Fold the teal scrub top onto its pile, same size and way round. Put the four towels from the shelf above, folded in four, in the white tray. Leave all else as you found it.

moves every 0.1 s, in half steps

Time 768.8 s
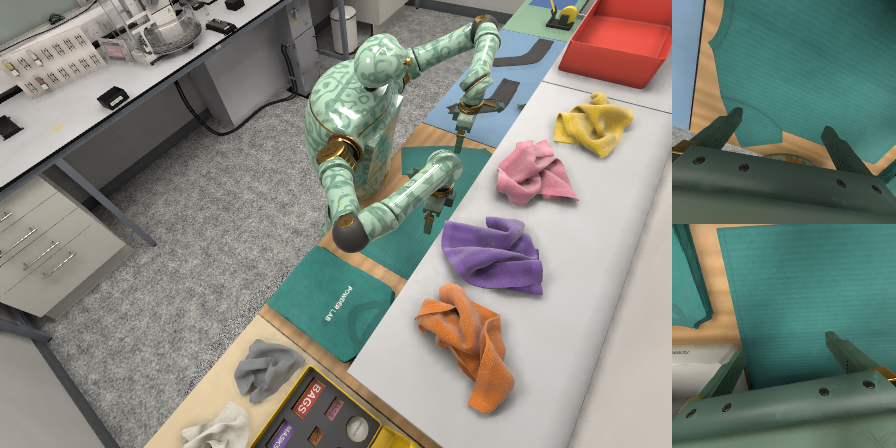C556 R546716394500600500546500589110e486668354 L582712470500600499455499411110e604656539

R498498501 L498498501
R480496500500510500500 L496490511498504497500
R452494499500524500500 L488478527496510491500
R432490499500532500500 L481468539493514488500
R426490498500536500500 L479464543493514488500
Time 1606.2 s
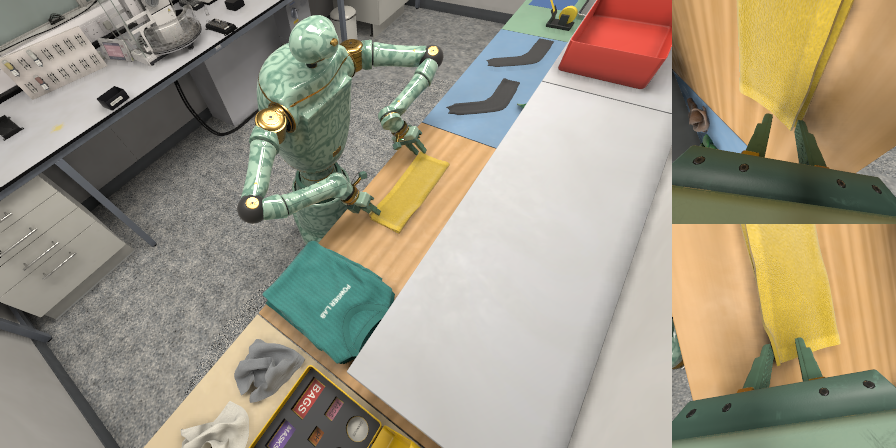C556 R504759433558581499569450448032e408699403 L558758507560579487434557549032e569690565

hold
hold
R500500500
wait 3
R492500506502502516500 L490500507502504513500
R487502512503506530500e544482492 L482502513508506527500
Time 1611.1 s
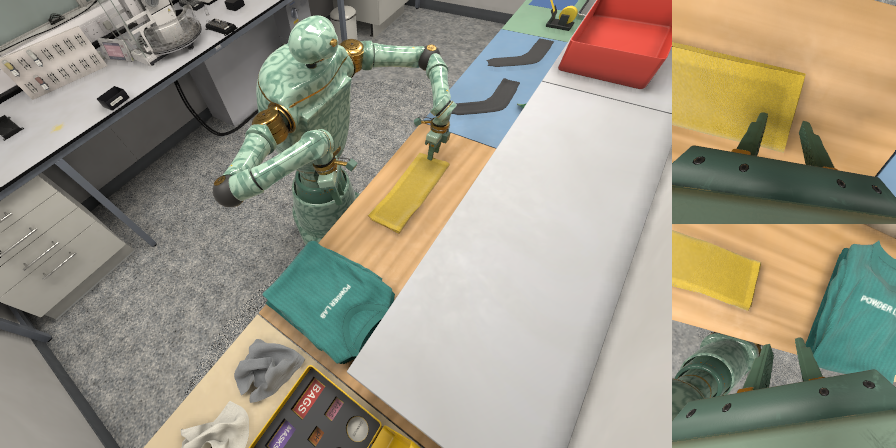C556 R476712415519597485487488402032e398677403 L568756498493599492560511580045e569696575

L507500512 B501493500
L511500514 B501492500
L510498517 B500490500
L509498518 B500489500
L511498522 B501488500
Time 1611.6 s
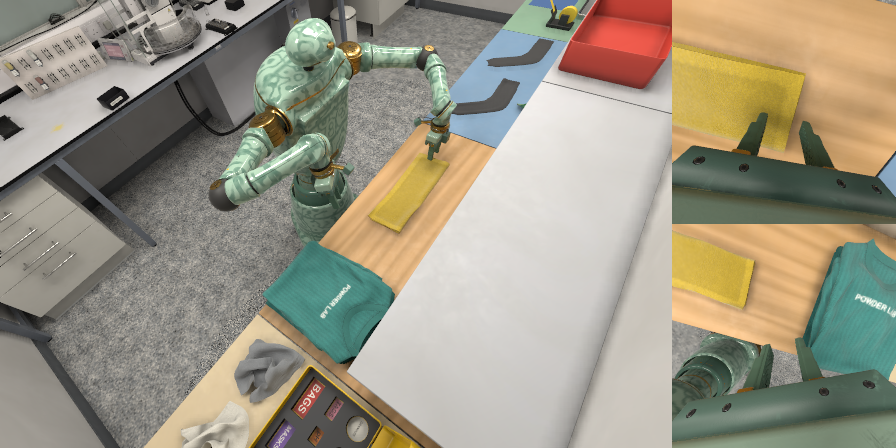C556 R473712412519597485487488402032e395677400 L568756498493599492560511580045e566696575

L514500522 B501487500
L515500524 B501485500
L515498526 B501485500
L515498526 B501484501
L519500528 B501484501
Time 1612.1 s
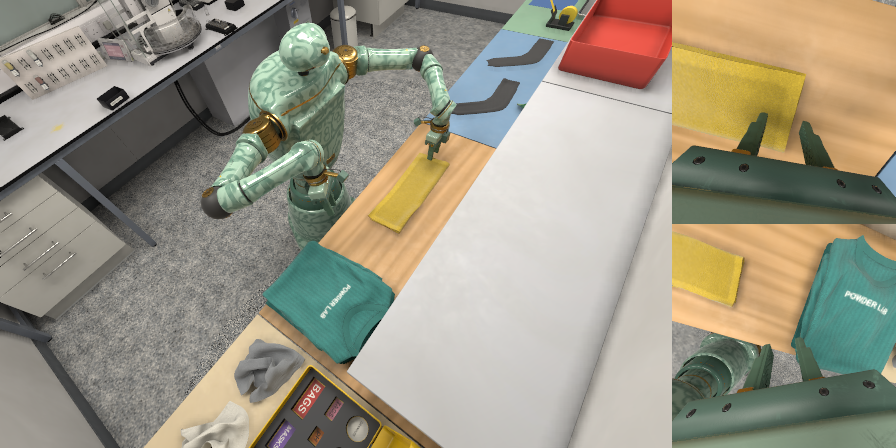C556 R469712405519597485487488402032e391677393 L568756498493599492560511580045e561696575

L517500530 B502483500
L517498530 B502483500
L516500528 B501483500
L519500528 B501483500
L517498530 B501483500
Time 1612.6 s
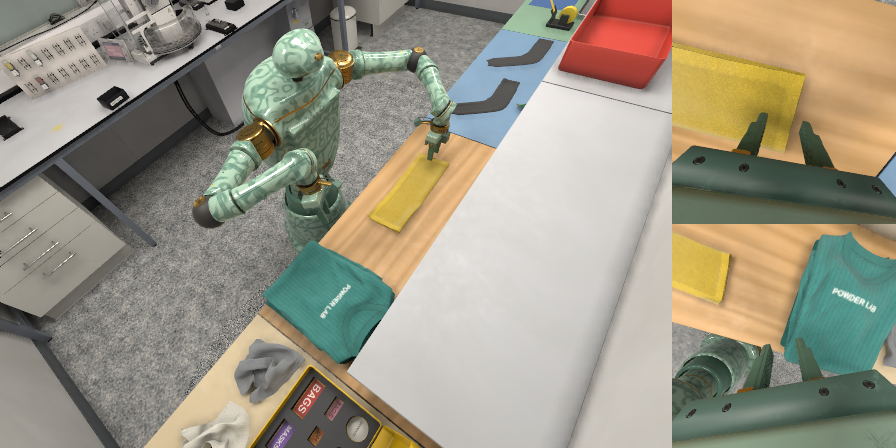C556 R464712397519597485487488402032e387677385 L568756498493599492560511580045e555695573

L518498527 B501484500
L516498525 B501484500
L516500528 B501485500
L514500525 B501486500
L512500523 B501487500
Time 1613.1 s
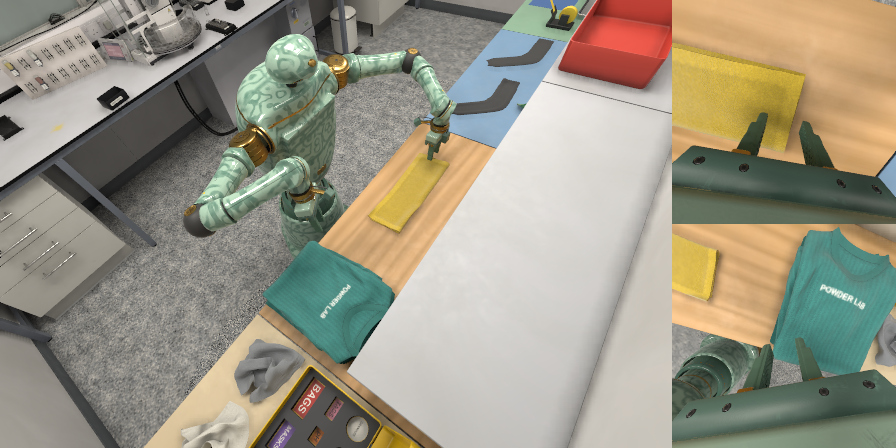C556 R459712390519597486487488402032e382677379 L568756498493599491560511580045e550695572

L513500520 B501487500
L512498519 B501488501
L510498517 B501490500
L509498516 B501492500
L508500514 B500493500
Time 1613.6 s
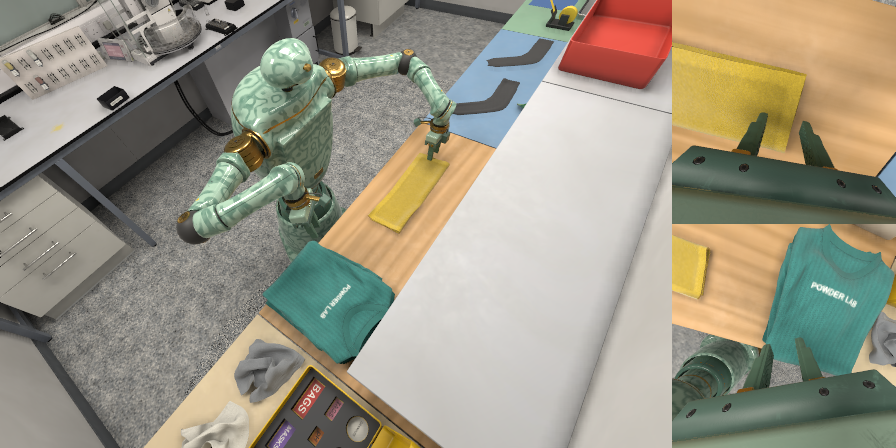C556 R456712385519597486487488402032e379677374 L568756498494599491560511580045e546695570

L506500511 B500494500
L503498508 B500496500
B501498500
hold
hold
